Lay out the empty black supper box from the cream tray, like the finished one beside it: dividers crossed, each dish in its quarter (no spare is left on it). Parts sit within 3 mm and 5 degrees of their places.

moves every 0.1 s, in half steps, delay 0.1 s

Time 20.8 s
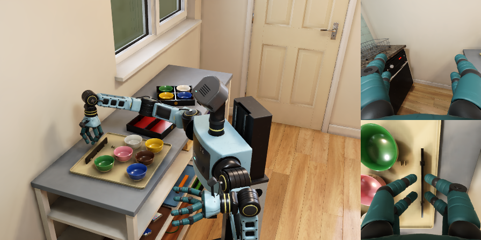C529 R392749647496599487406501533012t519486631i519514631m481514631r481486631e462720681 L498697472400507502503514599112t519566631i519434631m481434631r481566631e561768481

hold
hold
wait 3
R503498502
hold
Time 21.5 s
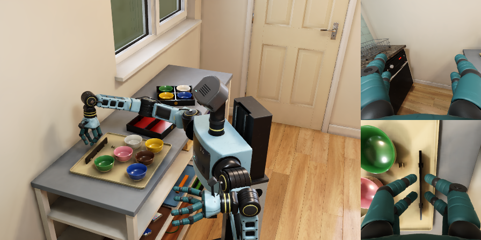C529 R391750646495599487406500533012t519486631i519514631m481514631r481486631e462720680 L498697472400507502503514599112t519566631i519434631m481434631r481566631e561768481

hold
hold
R502516501
R502534501498500499500
R503554502
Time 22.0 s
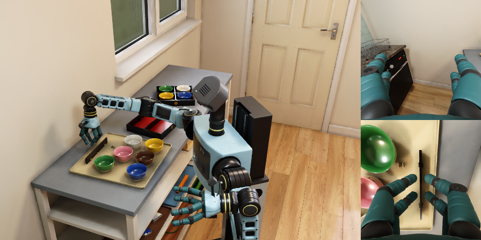C529 R392750646495599487406500533012t519486631i519514631m481514631r481486631e462720680 L498697472400507502503514599112t519566631i519434631m481434631r481566631e561768481

R503564502
R503562502
R502554501
R503540499
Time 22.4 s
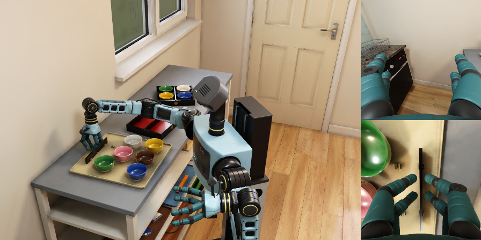C529 R392760647496599487406501533012t519486631i519514631m481514631r481486631e463723682 L498697472400507502503514599112t519566631i519434631m481434631r481566631e561768481

R503526499t500505500i500495500m500495500r500505500
R502514501
R502508501t500505500i500495500m500495500r500505500
Rt500505500i500495500m500495500r500505500
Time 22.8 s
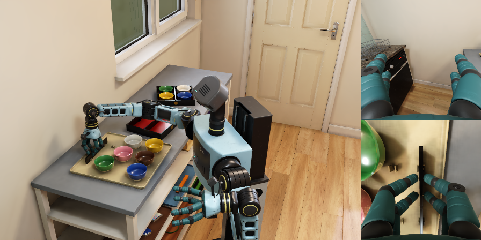C529 R392765646496599486406501533005t519489631i519511631m481511631r481489631e464725682 L498697472400507502503514599112t519566631i519434631m481434631r481566631e561768481

Rt500501499i500498499m500498499r500501499
Rt500505497i500491496m500491496r500508496
Rt500510495i500484492m500484492r500515493
Rt500513494i500481490m500481490r500519491
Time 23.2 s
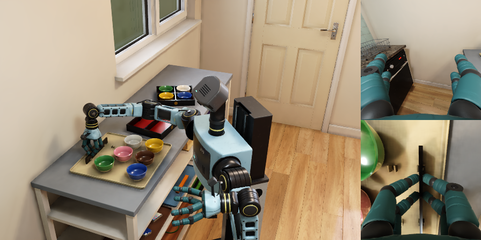C529 R392766647496599486406500533002t519491631i519509631m481509631r481491631e464725682 L498697472400507502503514599112t519566631i519434631m481434631r481566631e561768481

Rr500518491
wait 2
R502488501
R502472501
R502450501
R503434502
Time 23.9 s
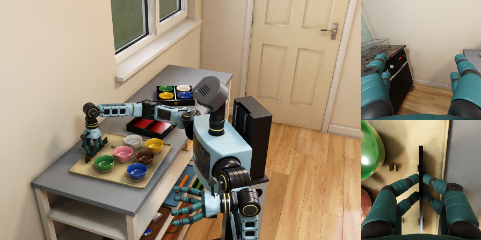C529 R392765647496599486406501533000t519492630i519509631m481509631r481492630e464725682 L498697472400507502503514599112t519566631i519434631m481434631r481566631e561768481

R510426510500502500500
R519430523502508501500
R533442539503518499500
R543456554501528498500
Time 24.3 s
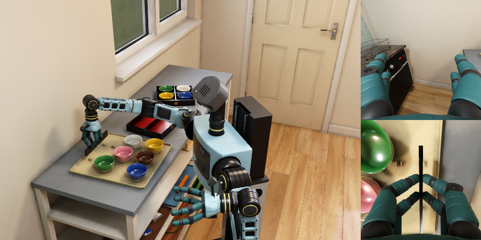C529 R393754648495599487406500534000t519492630i519509631m481509631r481492630e464721682 L498697472400507502503514599112t519566631i519434631m481434631r481566631e561768481

R552470566501538498500
R560480576501544498500
R565490581501546498500
R565494583501548498500
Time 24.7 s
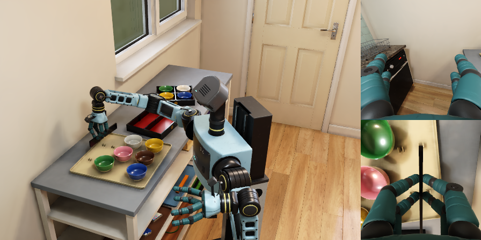C529 R401748658493599489414500552000t519492630i519509631m481509631r481492630e472719690 L498697472400507502503514599112t519566631i519434631m481434631r481566631e561768481

R567498584501548498500
R566498586501550498500
R567500584501550498500
R565500583501550498500
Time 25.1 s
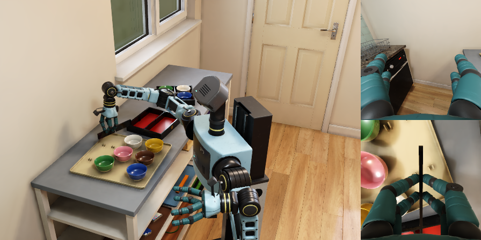C529 R411747672491599491432500574000t519492630i519509631m481509631r481492630e486716700 L498697472400507502503514599112t519566631i519434631m481434631r481566631e561768481

R565500583502548497500
R567498584502548497500
R567498584499548497500
R567498584499550497500e578482512
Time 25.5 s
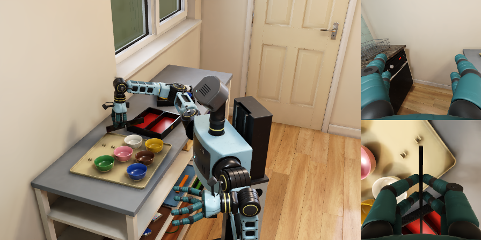C529 R422748686489599495456500590000t519492630i519509631m481508631r481492630e500711705 L498697472400507502503514599112t519566631i519434631m481434631r481566631e561768481

R565498583501550498500e574484508
R565500583502550497500
R565500583502550497500
R565500583499550497500
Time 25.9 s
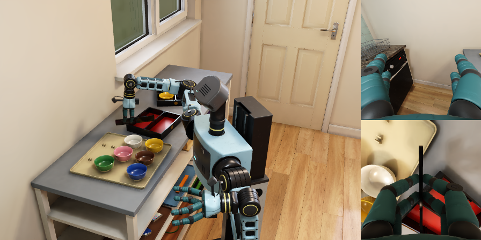C529 R433748701489599498483501599000t519492630i519509631m481508631r481492630e513708707 L498697472400507502503514599112t519566631i519434631m481434631r481566631e561768481

R565500583501550498500
R566500586501548498500
R566500586501548498500
R564502582499548497500e543494493
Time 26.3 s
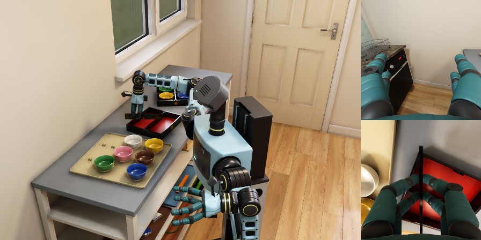C529 R443748715490600500512501599000t519492630i519509631m481508631r481492630e524705706 L498697472400507502503514599112t519566631i519434631m481434631r481566631e561768481

R559506575499544497500e536496493
R551508564501538498500e528500495
R538512547501530498500
R524514530501522498500
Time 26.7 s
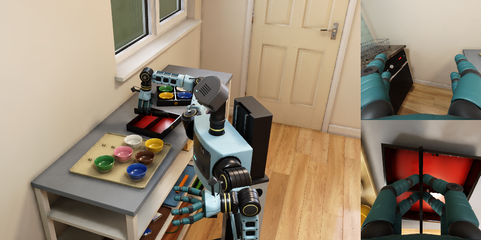C529 R453749728491600502537501593000t519492630i519509631m481509631r481492630e531704705 L498697472400507502503514599112t519566631i519434631m481434631r481566631e561768481

R513510517
hold
hold
hold
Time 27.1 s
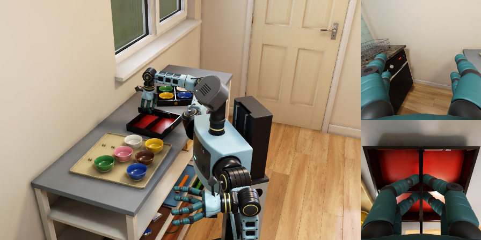C529 R457751732492600503546501589000t519492630i519509631m481508631r481492630e532704705 L498697472400507502503514599112t519566631i519434631m481434631r481566631e561768482

hold
hold
hold
R500500496
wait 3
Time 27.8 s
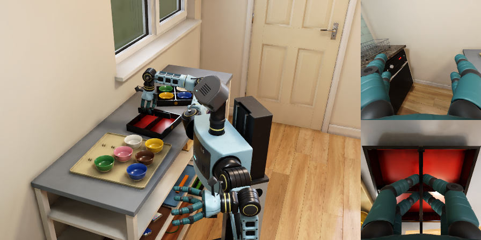C529 R456751732492600503546500589000t519492630i519509631m481508631r481492630e532704705 L498697472400507502503514599112t519566631i519434631m481434631r481566631e561768482

R500498500
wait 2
R504502498500502500500
R508506498
R508514498
R505522499
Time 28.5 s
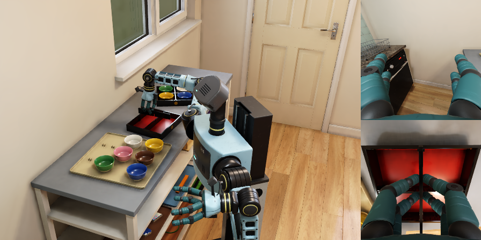C529 R457752732492600503546501589000t519492630i519509631m481508631r481492630e533704705 L498697472400507502503514599112t519566631i519434631m481434631r481566631e561768482

R504526498
R501526498
R500518500
R499512502t500511495
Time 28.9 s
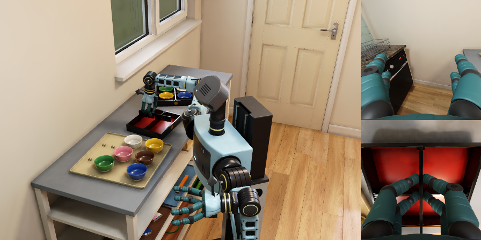C529 R457756732493600503547500588000t519492630i519509631m481508631r481492630e533704704 L498697472400507502503514599112t519566631i519434631m481434631r481566631e561768482

R497506501
R497504501502500501500
R498504499502500504500
R500506500503500506500
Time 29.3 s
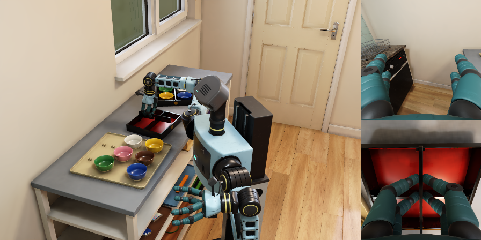C529 R457758732492600504547500588000t518492630i519509631m481508631r481492630e533705705 L498697472400507502503514599112t519566631i519434631m481434631r481566631e561768482

R498506499501502505500
R498506499502504504500
R498504499501502503500
R499504502501496503500
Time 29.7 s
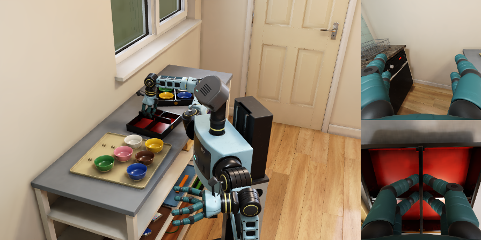C529 R457758732489599505548500588000t518492630i519508631m481509631r481492630e535705704 L498697472400507502503514599112t519566631i519434631m481434631r481566631e561768482

R500504504501494503500
R500504504500494500500
R499506502500496500500
R499508502500500500500
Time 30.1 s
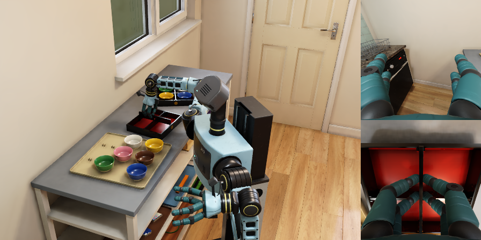C529 R457759732488599505545501589000t518492630i519509631m481508630r481492631e536705704 L498697472400507502503514599112t519566631i519434631m481434631r481566631e561768482

R500510500
R500510500502504501500
R498508499
hold
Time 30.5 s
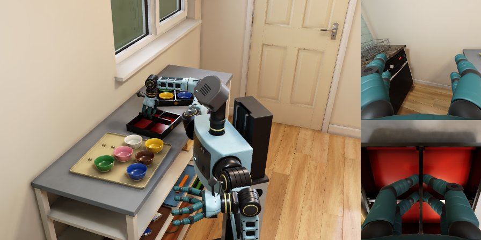C529 R457760732488599506546501589000t518492630i519508631m481508631r481492630e536705704 L498697472400507502503514599112t519566631i519434631m481434631r481566631e561768482

hold
hold
R500510500
R500518500
R500524500
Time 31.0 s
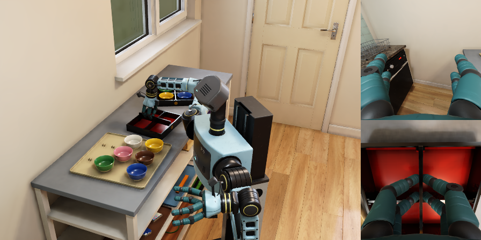C529 R457761732488599506547500588000t518492630i519508631m481508631r481492630e536705704 L498697472400507502503514599112t519566631i519434631m481434631r481566631e561768482

R500524500
R500520500
R500516500t500508496i500486493m500486493r500514493
R500510500t500503499i500495498m500495498r500505498
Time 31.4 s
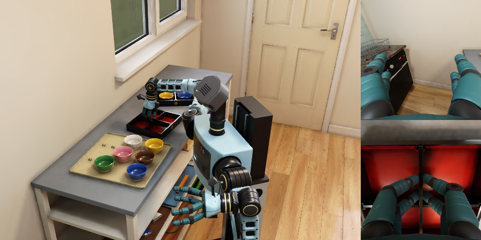C529 R457765732488599506547500588000t518492630i519508631m481508631r481492630e536705704 L498697472400507502503514599112t519566631i519434631m481434631r481566631e561768482

Rt500499500i500501500m500501500r500499500
Rt500497500i500503500m500503500r500497500
Rt500496500i500504500m500504500r500496500
hold
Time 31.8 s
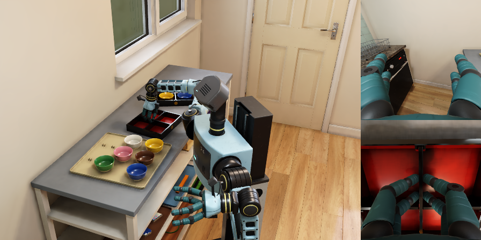C529 R457766732488599506547500588004t518490631i519510631m481510631r481490631e536706704 L498697472400507502503514599112t519566631i519434631m481434631r481566631e561768482

Rt500498500
Rt500498500m500502500r500498500
Ri500501500
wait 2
R501488498i500501500e503504499
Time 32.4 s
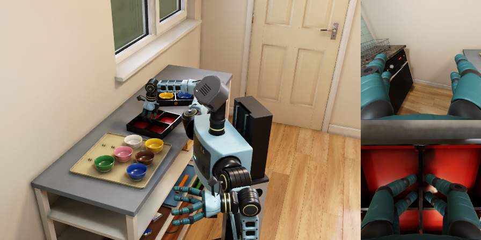C529 R457766732488599506547500588012t518486631i519514631m481514631r481486631e536706704 L498697472400507502503514599112t519566631i519434631m481434631r481566631e561768482

R501474498e503502499
R501452498e503500499
R500436500
R500422500
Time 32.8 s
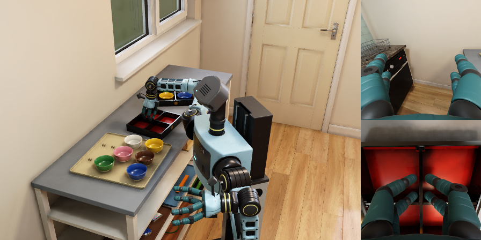C529 R457761732488599506547500588013t518486631i519515631m481514631r481486631e536706704 L498697472400507502503514599112t519566631i519434631m481434631r481566631e561768481

R500416500t500493500i500506500m500507500r500493500
R501426498t500481500i500518500m500519500r500481500
R501444498t500471500i500529500m500529500r500470500
R501468498t500465500i500537500m500536500r500464500
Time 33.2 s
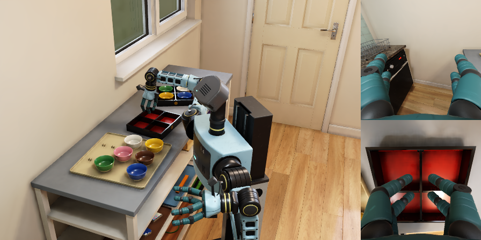C529 R457748732488599506547500588034t518474631i519524631m481525631r481475631e536704704 L498697472400507502503514599112t519566631i519434631m481434631r481566631e561768482

R500484500t500471500i500534500m500533500r500467500
Rt500480499
Rm500512499
Rt500496500i500504499
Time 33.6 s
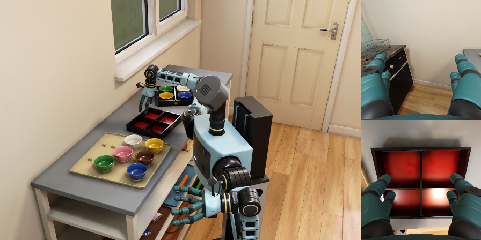C529 R457745732488599506547500588105t518439631i519560632m481560632r481440632e535703704 L498697472400507502503514599112t519566631i519434631m481434631r481566631e561768482

hold
B498499497
B494498487
B488497473
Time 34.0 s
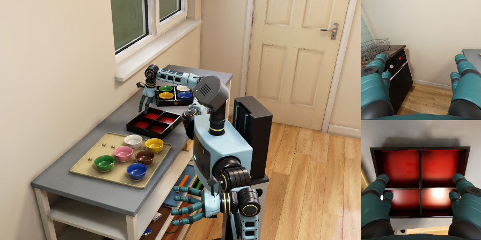C529 R458745732488599506547500588109t518437631i519562631m481562631r481438631e536703704 L497697472400507503504514599112t519566631i519434631m481434631r481566631e561768482

R505500503499500502500 B482495458
B476494446
B471493437
B468492430
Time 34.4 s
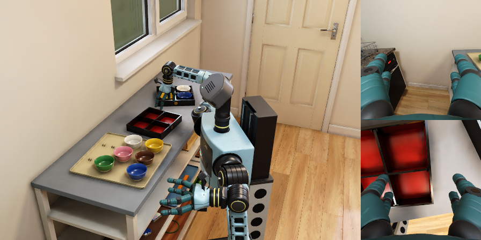C529 R486746748489599508559500581109t518437631i519562631m481562631r481438631e555703709 L490697485402507516517514597112t519566631i519434631m481434631r481566631e555768485

B467492426
R501498498 B467492425
B468492427
B470492433
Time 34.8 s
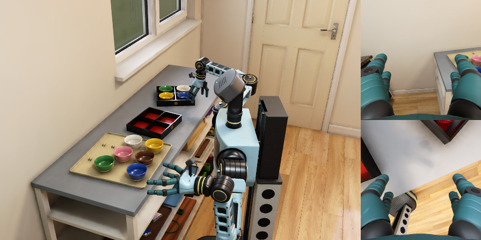C529 R535746766490599510575501566109t518437631i519562631m481562631r481438631e594703712 L482697508407507537538514591112t519566631i519434631m481434631r481566631e545768494

B473493441
B478495452
B484496464
B491497478
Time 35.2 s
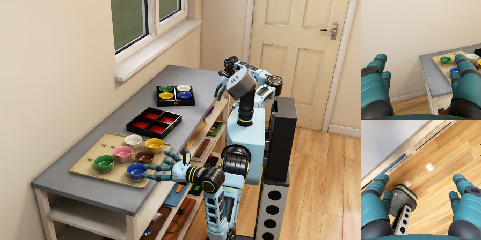C529 R575746771492599511585501553109t518437631i519562631m481562631r481438631e626703708 L480696526415507552552515584112t519566631i519434631m481434631r481566631e539768502

hold
hold
hold
hold
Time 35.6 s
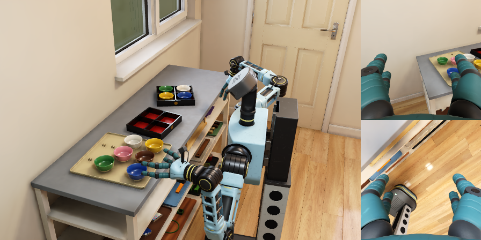C529 R580746772492599511586501551109t518437631i519562631m481562631r481438631e632703707 L479697529416507554554514583112t519566631i519434631m481434631r481566631e538768504

hold
hold
hold
R489498491502498501500
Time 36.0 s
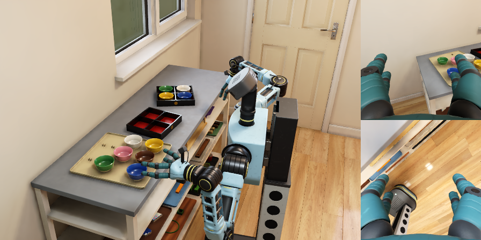C529 R580746772492599511586501551109t518437631i519562631m481562631r481438631e632703707 L479697529416507554554514583112t519566631i519434631m481434631r481566631e538768504

R478498483502496501500
R460498470505492503500
R444498461507486504500
R423498449509482508500
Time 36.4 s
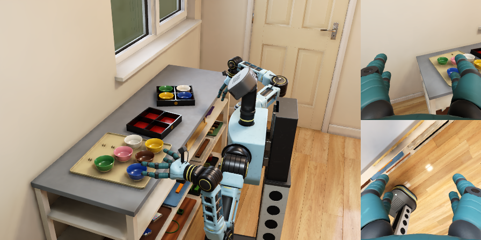C529 R576745769491599513585500553109t518437631i519562631m481562631r481438631e632703706 L479697529416507554554514583112t519566631i519434631m481434631r481566631e538768504

R405498441511476509500
R391496433512474511500
R381496430514470512500e480512523
R376496427513470514500e473516531
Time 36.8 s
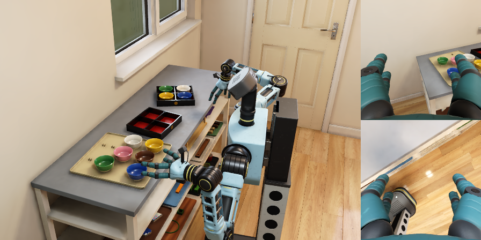C529 R560745759485597518577500564109t518437631i519562631m481562631r481438631e632703707 L479697529416507554554514583112t519566631i519434631m481434631r481566631e538768504

R375498429513468514500
R375496429512468516500
R376498427512468516500
R377496425511470518500
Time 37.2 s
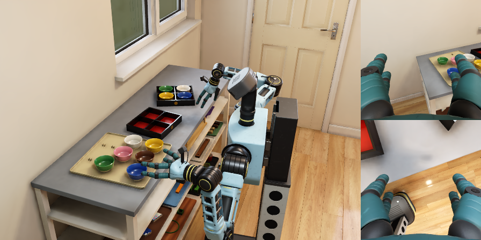C529 R539745748474594522564500577109t518437631i519562631m481562631r481438631e626705713 L479697529416507554554514583112t519566631i519434631m481434631r481566631e538768504

R378498423511470518500
R378496423508468518500
R379498422508468518500
R381496418508468518500
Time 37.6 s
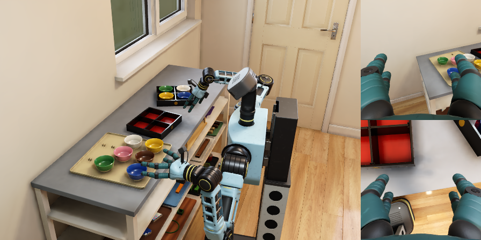C529 R518744735462590522550500587109t518437631i519562631m481562631r481438631e616707720 L479697529416507554554514583112t519566631i519434631m481434631r481566631e538768504

R382498416508468518500
R384496413507468520500
R387496412506468522500
R390496410504470521500
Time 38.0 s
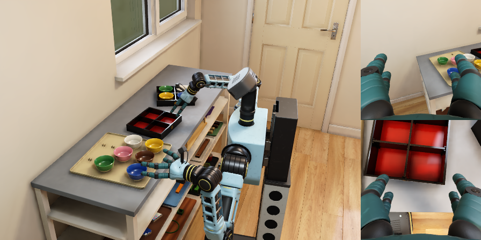C529 R498744722450585518534500594109t518437631i519562631m481562631r481438631e601712727 L479697529416507554554514583112t519566631i519434631m481434631r481566631e538768504

R391496408504470521500
R392496406504470521500
R393498404504468521500e397532499
R394498403501468522500
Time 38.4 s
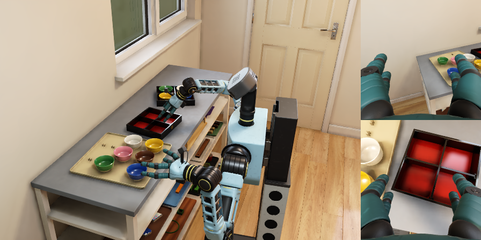C529 R480743707438578511517500599109t518437631i519562631m481562631r481438631e584718730 L479697529416507554554514583112t519566631i519434631m481434631r481566631e538768504

R395496401501468522500
R397496402500468521500
R397498402500468521500
R396500404499470522500
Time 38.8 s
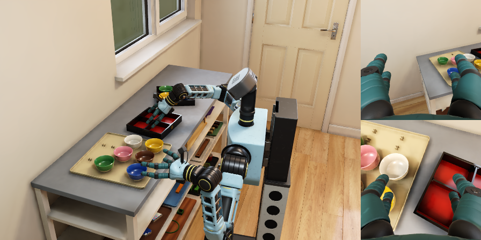C529 R462743690429571499499500600109t518437631i519562631m481562631r481438631e567723728 L479697528416507554554514583112t519566631i519434631m481434631r481566631e538768504

R399504407497470521500
R407512417498472520500
R421520429497476517500
R444528452499482513500
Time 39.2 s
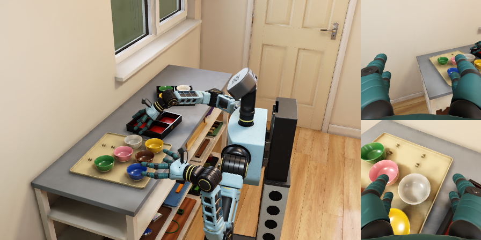C529 R445743675424563486482500598109t518437631i519562631m481562631r481438631e552728722 L479697528416507554554514583112t519566631i519434631m481434631r481566631e538768504

R468532472499486511500
R486524488
R496512495
hold
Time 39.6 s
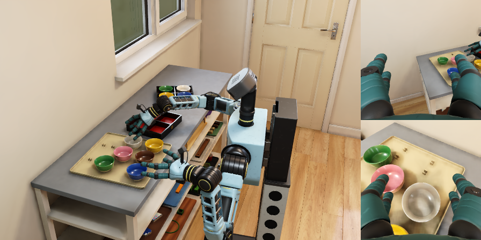C529 R439748670422559479475500597109t518437631i519562631m481562631r481438631e547731718 L479697528416507554554514583112t519566631i519434631m481434631r481566631e538768504

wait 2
R502500501
hold
R503500502
hold
R503500502
hold
